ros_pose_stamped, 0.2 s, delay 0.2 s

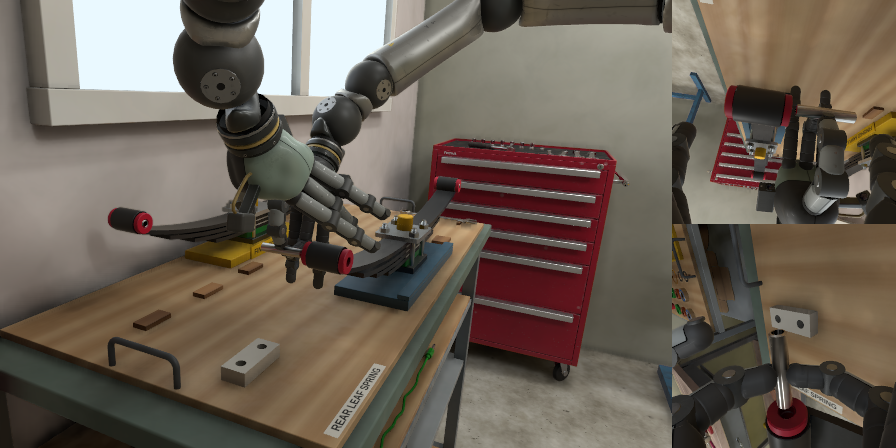R 593 81 133, -1 70 -72, -1 -72 -70, 5, tips 0 -14 129, 23 92 138, 0 9 131, -23 92 138. L 552 112 182, 0 -63 -77, 100 6 -5, 126, tips 0 76 145, 23 -102 130, 0 -74 147, -23 -103 129. Base. Camera 272 622 343, 40 -88 -26, -91 -42 5
right_pose: {position: {x: 0.5935, y: 0.0808, z: 0.1329}, orientation: {x: -0.926, y: 0.001, z: 0.006, w: 0.376}}
right_gripper: {position: 0.0054}
right_thumb: {thumb_x: 0.0000, thumb_y: -0.0138, thumb_z: 0.1291}
right_index: {index_x: 0.0230, index_y: 0.0917, index_z: 0.1382}
right_middle: {middle_x: 0.0000, middle_y: 0.0093, middle_z: 0.1306}
right_ring: {ring_x: -0.0230, ring_y: 0.0916, ring_z: 0.1382}
left_pose: {position: {x: 0.5521, y: 0.1120, z: 0.1821}, orientation: {x: 0.639, y: 0.692, z: -0.249, w: 0.227}}
left_gripper: {position: 0.1261}
left_thumb: {thumb_x: 0.0000, thumb_y: 0.0760, thumb_z: 0.1453}
left_index: {index_x: 0.0230, index_y: -0.1016, index_z: 0.1302}
left_middle: {middle_x: 0.0000, middle_y: -0.0742, middle_z: 0.1468}
left_ring: {ring_x: -0.0230, ring_y: -0.1027, ring_z: 0.1291}
base: {forward: 0.0000, left: 0.0000, turn_left: 0.000}

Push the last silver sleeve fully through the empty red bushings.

right_pose: {position: {x: 0.5887, y: 0.0780, z: 0.1341}, orientation: {x: -0.923, y: 0.004, z: 0.001, w: 0.384}}
right_gripper: {position: 0.0000}
right_thumb: {thumb_x: 0.0000, thumb_y: -0.0115, thumb_z: 0.1279}
right_index: {index_x: 0.0230, index_y: 0.0922, index_z: 0.1380}
right_middle: {middle_x: 0.0000, middle_y: 0.0045, middle_z: 0.1278}
right_ring: {ring_x: -0.0230, ring_y: 0.0915, ring_z: 0.1387}
left_pose: {position: {x: 0.5521, y: 0.1121, z: 0.1825}, orientation: {x: 0.639, y: 0.692, z: -0.249, w: 0.227}}
left_thumb: {thumb_x: 0.0000, thumb_y: 0.0759, thumb_z: 0.1454}
left_index: {index_x: 0.0230, index_y: -0.1025, index_z: 0.1295}
left_middle: {middle_x: 0.0000, middle_y: -0.0738, middle_z: 0.1470}
left_ring: {ring_x: -0.0230, ring_y: -0.1029, ring_z: 0.1294}
base: {forward: 0.0001, left: 0.0000, turn_left: 0.000}
